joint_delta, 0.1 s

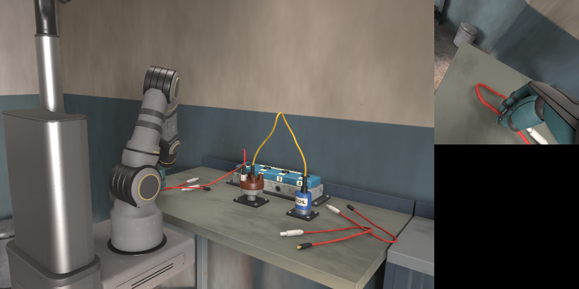R joints 1 18 36 123 27 9 -49, 389 276 40, 0 0 -100, 58 82 0, 3, tips 13 31 105, 18 48 105, 3 47 106. Torso joints 518. Base. Camera -480 -706 463, 76 62 -19, 64 -77 1

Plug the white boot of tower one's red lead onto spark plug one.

R548555545509501464444497t500502498i500501499m501500498 B500500500
